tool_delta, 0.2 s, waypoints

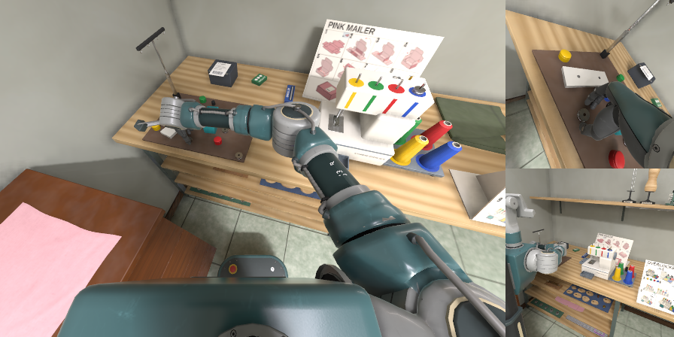R -260 511 455, 0 100 0, -33 0 94, 37, tips 15 20 125, 24 73 125, 6 72 126, -10 40 66, -21 39 60. Base. Head 0 59. Camera 543, 0 86 52, 100 0 0

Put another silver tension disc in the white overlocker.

R499500508500500500491t500504500i500495500m500494500r500500500l500500500 B500500500
